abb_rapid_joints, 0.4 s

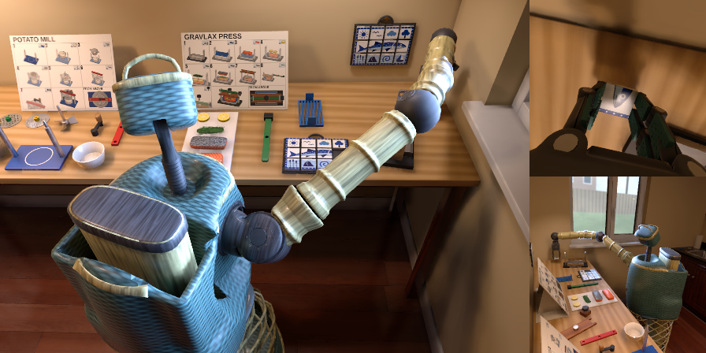R joints 125 36 34 53 -48 -83 76, 923 -541 74, 0 0 -100, -97 -23 0, 49. Torso joints 428. Base. Camera -516 -501 997, 64 29 -71, 38 -92 -4
MoveAbsJ [124.9,36.1,33.6,52.7,-48.0,-83.1,76.4], vmax, fine, tool0;
g_MoveTo 49.2;
Set_torso [427.5];
Set_base [0.0,0.0,0.0];

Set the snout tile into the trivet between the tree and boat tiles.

MoveAbsJ [128.6,36.8,36.9,64.0,-51.0,-82.0,56.1], vmax, fine, tool0;
g_MoveTo 39.4;
